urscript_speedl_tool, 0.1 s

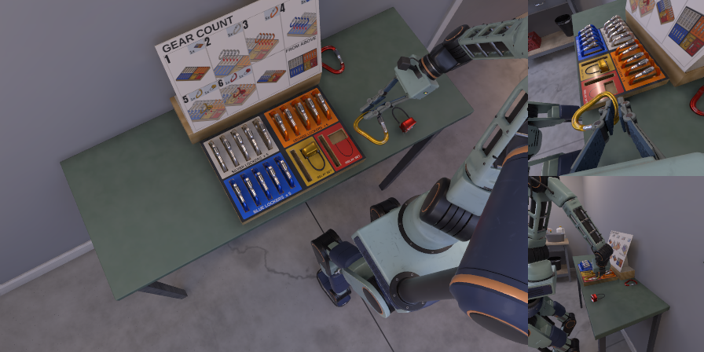R 289 1037 539, -63 74 -24, -38 -3 92, 10. Base. Camera 1143, 0 95 32, 100 0 0

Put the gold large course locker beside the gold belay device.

speedl(in_tool([0.195, -0.002, 0.008, -0.17, -1.00, -0.04]), a=5)
rq_move(255)
set_base([0.000, 0.000, 0.00])
